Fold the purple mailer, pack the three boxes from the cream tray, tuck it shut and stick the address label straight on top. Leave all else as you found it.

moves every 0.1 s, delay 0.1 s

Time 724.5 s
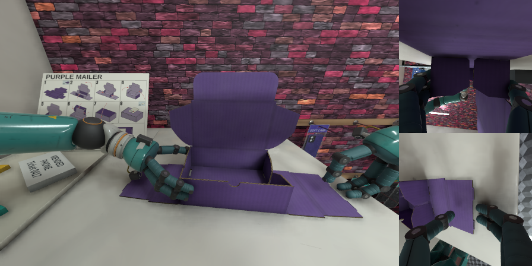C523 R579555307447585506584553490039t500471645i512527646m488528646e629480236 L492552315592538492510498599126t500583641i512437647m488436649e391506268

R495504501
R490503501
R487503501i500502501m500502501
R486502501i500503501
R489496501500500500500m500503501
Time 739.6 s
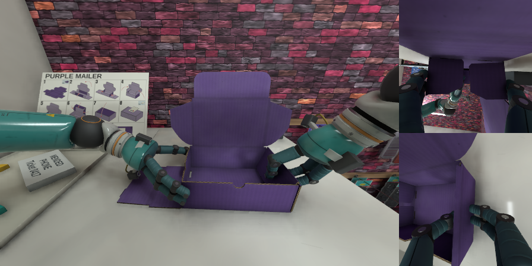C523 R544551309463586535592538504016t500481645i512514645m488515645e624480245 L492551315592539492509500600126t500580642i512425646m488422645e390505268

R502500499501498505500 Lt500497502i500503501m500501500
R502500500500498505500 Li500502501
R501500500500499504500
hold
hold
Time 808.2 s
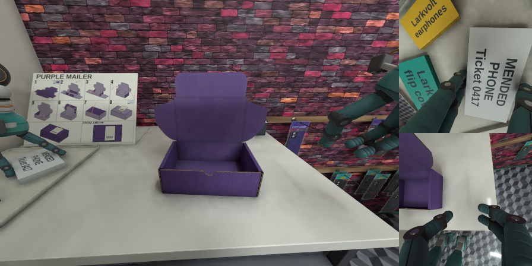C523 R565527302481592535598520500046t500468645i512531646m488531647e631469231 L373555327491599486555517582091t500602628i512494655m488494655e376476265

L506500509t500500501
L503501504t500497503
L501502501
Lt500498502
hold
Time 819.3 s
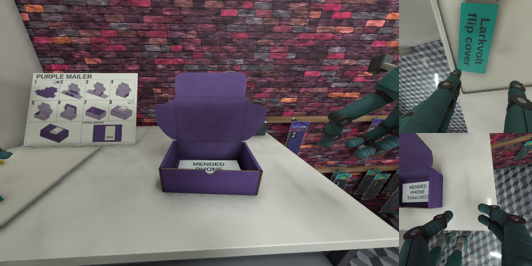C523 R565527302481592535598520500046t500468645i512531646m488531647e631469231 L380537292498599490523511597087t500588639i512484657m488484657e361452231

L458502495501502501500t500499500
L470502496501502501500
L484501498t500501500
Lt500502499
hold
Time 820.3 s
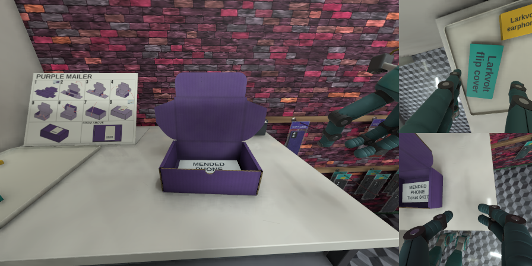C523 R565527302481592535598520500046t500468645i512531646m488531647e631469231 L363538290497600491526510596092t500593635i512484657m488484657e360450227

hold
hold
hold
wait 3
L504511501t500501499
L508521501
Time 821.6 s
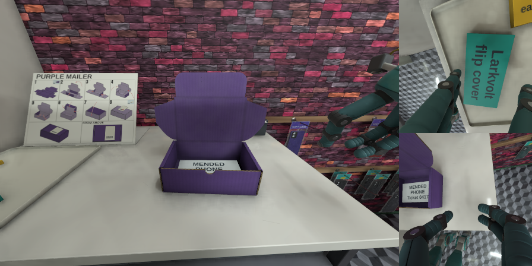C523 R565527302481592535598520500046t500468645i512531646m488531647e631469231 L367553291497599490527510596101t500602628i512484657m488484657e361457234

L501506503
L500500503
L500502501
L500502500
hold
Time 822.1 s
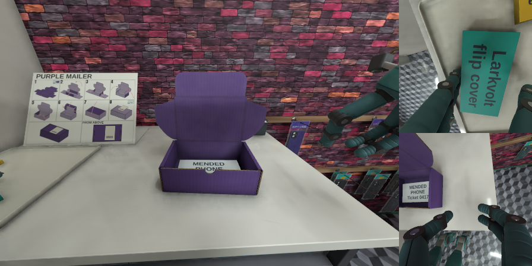C523 R565527302481592535598520500046t500468645i512531646m488531647e631469231 L368555292497599490527510596102t500602628i512483657m488484657e361458235

hold
Lt500485511
Lt500487510
Lt500487509
Lt500486508
Lt500485508
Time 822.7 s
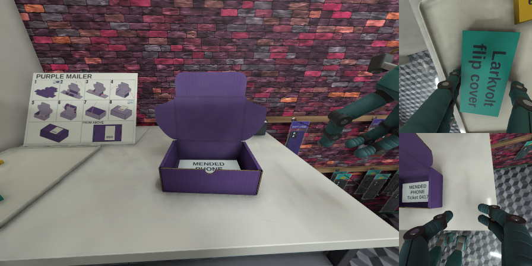C523 R565527302481592535598520500046t500468645i512531646m488531647e631469231 L368555292497599490527510596085t500586640i512483657m488483657e361458235

Lt500485507
Lt500485506
Lt500484506
Lt500484506i500501500
Lt500483505
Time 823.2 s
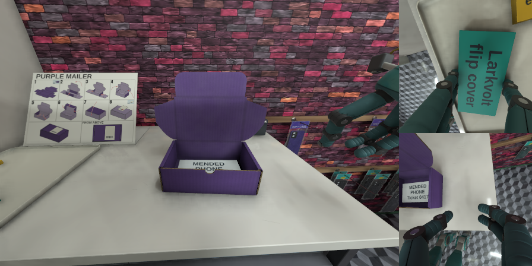C523 R565527302481592535598520500046t500468645i512531646m488531647e631469231 L368555293497600491527510596080t500576645i512479658m488479658e361457235

hold
hold
hold
L499501498
L499499498
L500494499
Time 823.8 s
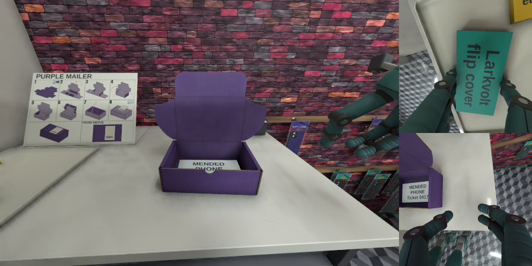C523 R565527302481592535598520500046t500468645i512531646m488531647e631469231 L368555292497600491527510596079t500572646i512476658m488476658e361457235

L501487500
L505472501
L512461502
L528467504500498500500
L542482505
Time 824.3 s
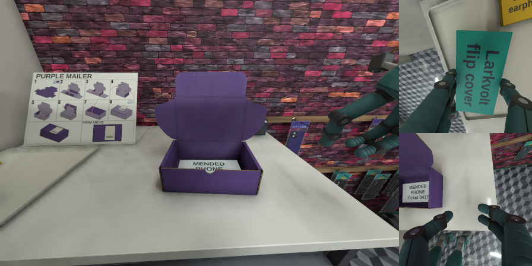C523 R565526302481592535598520500046t500468645i512531646m488531647e631468231 L371542293497600491526510596079t500572646i512476658m488476658e361453232

L549492506499497500500
L550494507499497500500
L550495507500497500500
L550495506500497499500e508506525
L550496506500497499500
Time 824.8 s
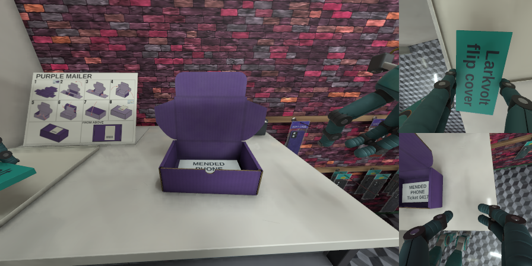C523 R565527302481592535598520500046t500468645i512531646m488531647e631468231 L398538296497599490521510597079t500572646i512476658m488476658e364456242

L550496507500497500500
L550496506499497500500
L551495507500497500500
L550495506500497500500
L550495506500497499500e524507534
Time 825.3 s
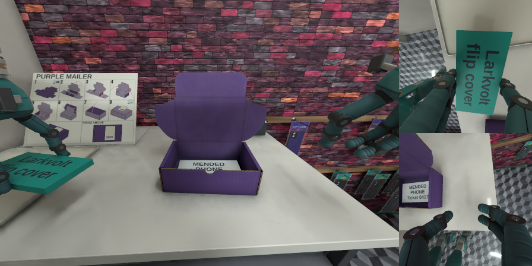C523 R565527302481592535598520500046t500468645i512531646m488531647e631469231 L426535299498599490515510598079t500572646i512476658m488476658e372462260

L550496507500497499500e527506534
L550496507500497500500e530506534
L550496506500497500500
L550495506500497500500
L550496508500497500500
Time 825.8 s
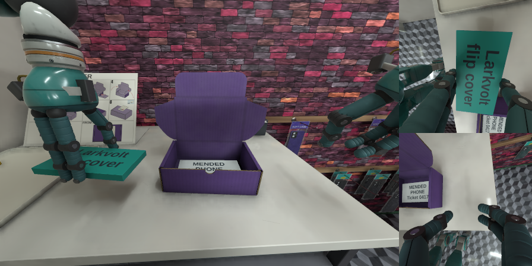C523 R565527302481592535598520500046t500468645i512531646m488531647e631469231 L453533302499599490510510599079t500572646i512476658m488476658e389465277

L550497509
L549499511500498499500
L549501514
L547504517501499500500
L546506519
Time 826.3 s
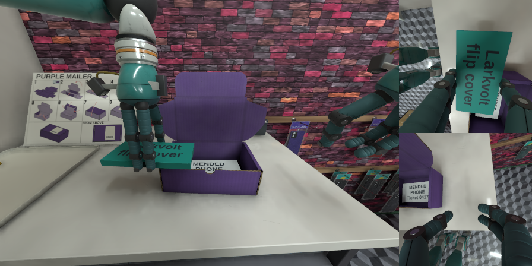C523 R565527302481592535598520500046t500468645i512531646m488531647e631469231 L481533308500599489506511599079t500572646i512476658m488476658e413469289

L546507520
L545507519
L537506516
L526504512
L513501506
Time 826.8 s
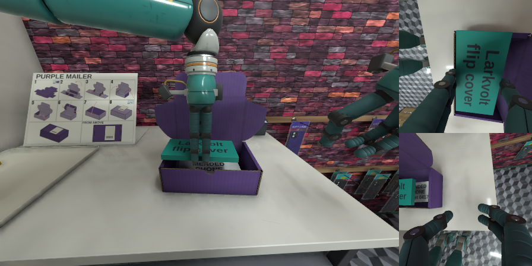C523 R565527302481592535598520500046t500468645i512531646m488531647e631469231 L503536317499599489506511599079t500572646i512476658m488476658e436472293

hold
L500500500
hold
hold
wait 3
L502508501
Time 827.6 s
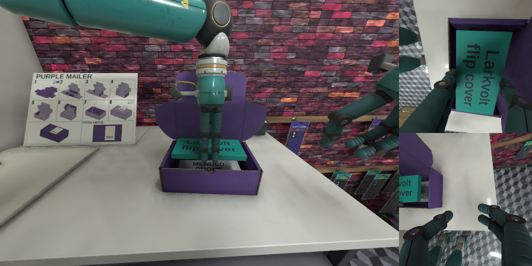C523 R565527302481592535598520500046t500468645i512531646m488531647e631469231 L505536318500599490506510599079t500572646i512476658m488476658e438472293

L504517501
L503527501
L501531501
L500526500
L500515500
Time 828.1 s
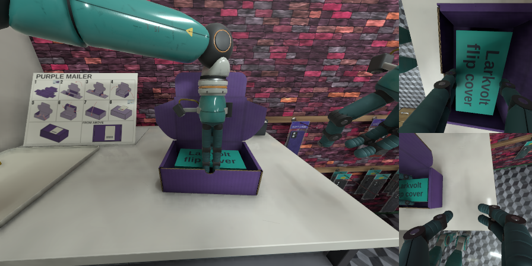C523 R565527302481592535598520500046t500468645i512531646m488531647e631469231 L506548318499599489506511599079t500572646i512476658m488476658e440479293

L500507500
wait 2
Lt500497502i500499500m500499500
Lt500494503i500499500
Lt500494503i500501500
Lt500494503i500501500m500501500
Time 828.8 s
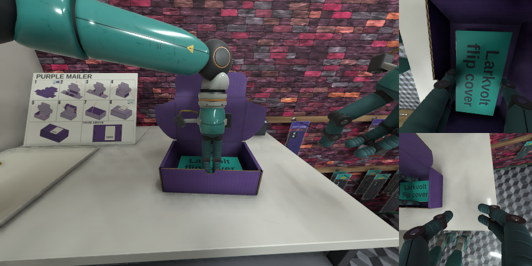C523 R565527302481592535598520500046t500468645i512531646m488531647e631469231 L506551318500600490506510599081t500572647i512474658m488474658e440480292

Lt500494503m500501500
hold
Lt500495503
hold
hold
Lt500506497i500499500m500499500
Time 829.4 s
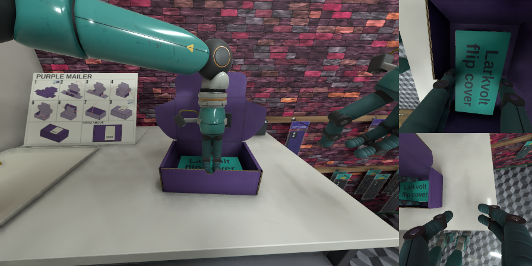C523 R565527302481592535598520500046t500468645i512531646m488531647e631469231 L506551318500600491506509599082t500573648i512474658m488474658e440480292

Lt500502498i500499500m500499500
Lt500502498i500501500m500500501
Lt500504498i500499500
Lt500505498i500499500
Lt500503499i500499500m500499500
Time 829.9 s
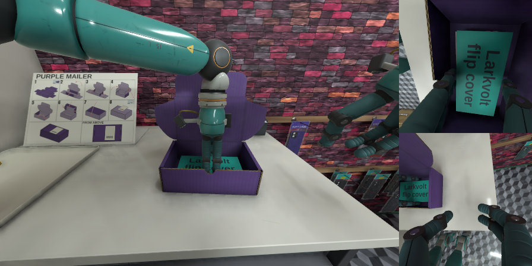C523 R565527302481592535598520500046t500468645i512531646m488531647e631469231 L506551318500599490506510599088t500579644i512474658m488474657e440480292

Lt500502499
Lt500502499i500499500
Lt500503498
hold
Lt500503498
Lt500504498
Lt500502499
L500498499
L500496498t500503498
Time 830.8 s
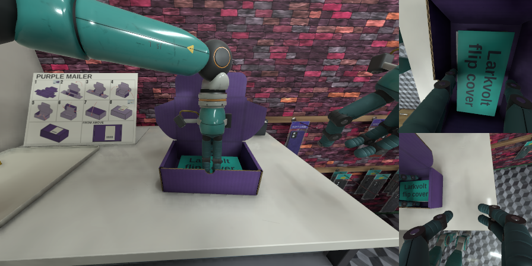C523 R565527302481592535598520500046t500468645i512531646m488531647e631469231 L506551318500599490506510599091t500583642i512476658m488474658e440480292

L500489498
L500481499t500502499
L500473499t500499501
L498469497t500497502
L487469485t500499501
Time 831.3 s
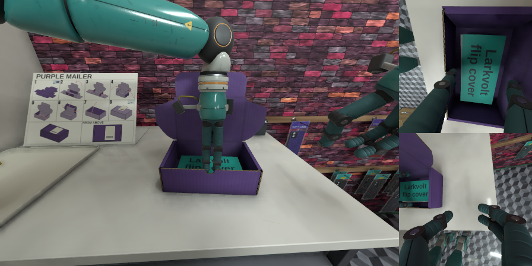C523 R565527302481592535598520500046t500468645i512531646m488531647e631469231 L506539317500600490506510599092t500584642i512476658m488474658e438474293

L477474474
L482484480
Lt500499500
hold
hold
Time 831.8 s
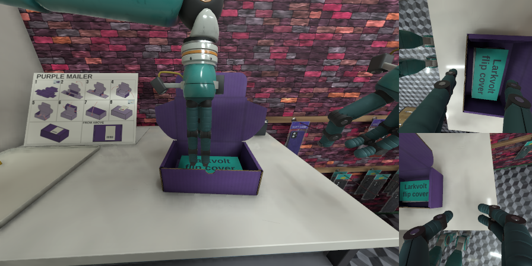C523 R565527302481592535598520500046t500468645i512531646m488531647e631469231 L500532310500600490506510599091t500583642i512476658m488474658e429470293

Lt500501499
Lt500500501i500490500m500492500
Lt500497502i500481499m500477498
Lt500493503i500465495m500462493
Li500455489m500463491
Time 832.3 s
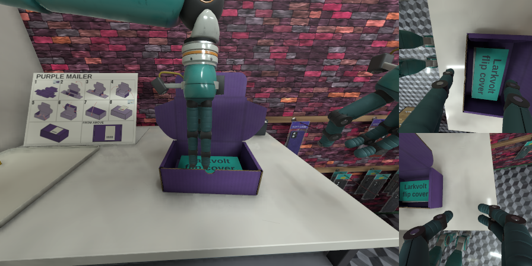C523 R565527302481592535598520500046t500468645i512531646m488531647e631469231 L500532310500599490506510599105t500580644i512461658m488454656e429470293

Li500468491m500477492
Li500480493m500487495
Li500489495m500492496
Li500490495
L498500500t500494501i500495495m500501499
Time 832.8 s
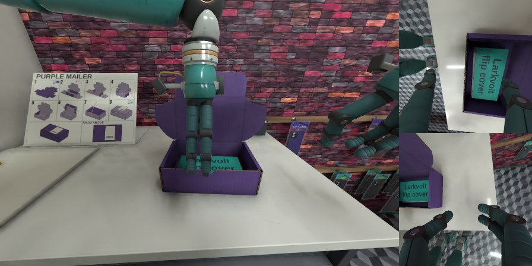C523 R565527302481592535598520500046t500468645i512531646m488531647e631469231 L500532310500599490506510599126t500576645i512433651m488428647e429470293

L489501501t500488500i500504495m500509499
L477501502500499501500t500495502i500498497m500502501
L462502503t500499499i500495497m500500499
L451503504501500502500t500498499i500501498m500503499e460494489
L447504504501500502500t500497499i500502499m500503499
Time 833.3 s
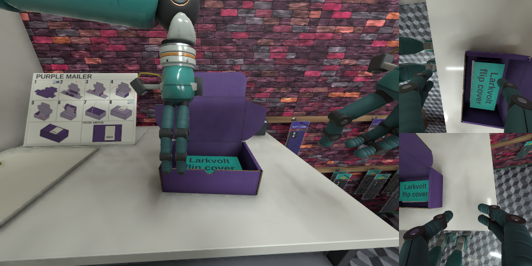C523 R565527302481592535598520500046t500468645i512531646m488531647e631469231 L484533311498600491505509599118t500568646i512432647m488433647e416469290

L447503504501499502500t500496500i500503500m500504500
L448505504
L448504505501499501500t500492502i500506502m500507502
L447503505501499502500t500500501i500501500m500502500
L447503505501500502500t500495501i500505501m500505501
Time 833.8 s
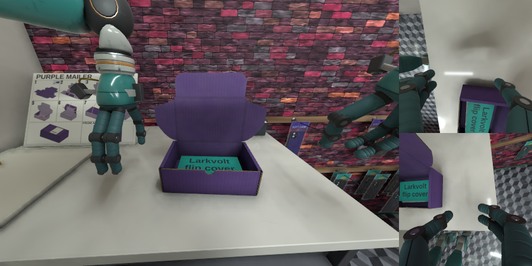C523 R565527302481592535598520500046t500468645i512531646m488531647e631469231 L455535314496600493503507600105t500561647i512437648m488440648e394467280

L448504505501500502500t500503499i500498499m500498499
L448504505501499502500t500495500i500502500m500503500
L447503505501499502500t500503499i500499499m500497499
L447503505501499502500t500503499
L447504505501499502500e480492478
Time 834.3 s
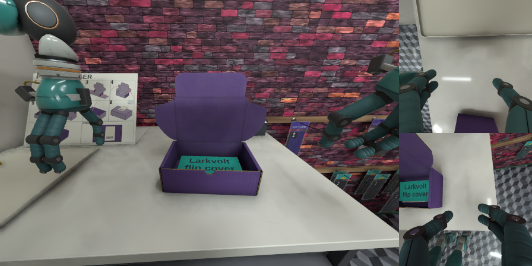C523 R565527302481592535598520500046t500468645i512531646m488531647e631469231 L426537317492600494502506600106t500562646i512438647m488439647e379465268

L448504504501499502500
L447503505502500502500
L447504505502500502500
L447504505
L447504505501499501500
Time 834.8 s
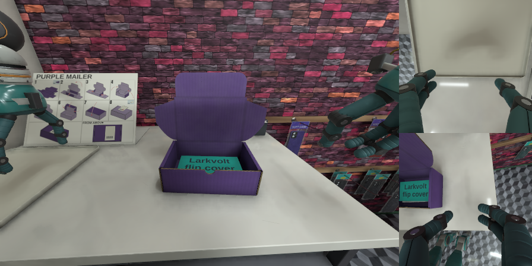C523 R565527302481592535598520500046t500468645i512531646m488531647e631469231 L397539320490599496501504600109t500564646i512438647m488438647e371463258

L447504505501499502500
L447504505502499502500
L447503505502499502500
L447503505501499502500
L448504505501499502500
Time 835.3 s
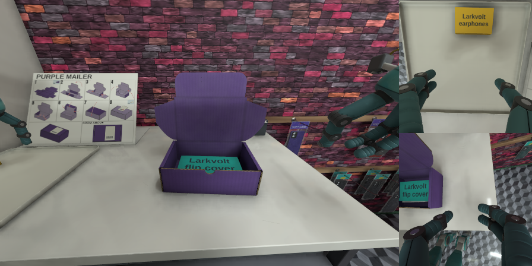C523 R565527302481592535598520500046t500468645i512531646m488531647e631469231 L368541323487599498499502600109t500564646i512437647m488438647e368463253

L449504505502499502500
L458503504
L470502503501500502500e502502504
L485501502
hold
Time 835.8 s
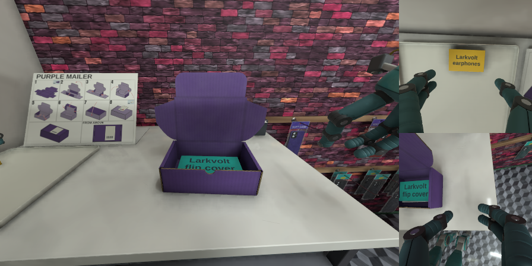C523 R565527302481592535598520500046t500468645i512531646m488531647e631469231 L349542325485599500498500600109t500564646i512437647m488438647e368465254

hold
hold
hold
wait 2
L494508500
L488516500500499500500
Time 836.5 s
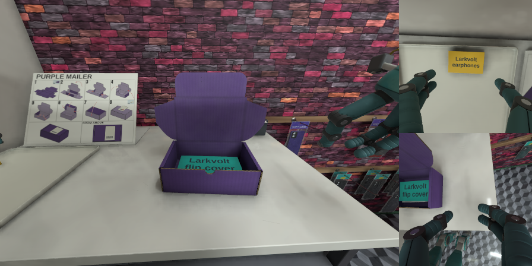C523 R565527302481592535598520500046t500468645i512531646m488531647e631469231 L348543325484599500498500600109t500564646i512437647m488438647e368466254

L486521499
L488520500
L492521500
L498521500
L500516500
